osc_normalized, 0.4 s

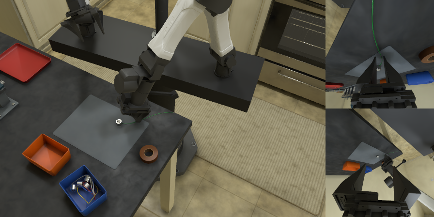R 213 -153 205, 37 51 -78, -56 79 26, 75. L 358 85 20, 30 -30 -91, 71 70 0, 20. Camera 894 413 876, -56 -25 -79, -40 92 0

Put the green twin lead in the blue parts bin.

[0.000, 0.000, 0.000, 0.000, 0.000, 0.000, -1.00, 0.001, 0.001, -0.023, -0.006, -0.001, -0.005, 0.87]
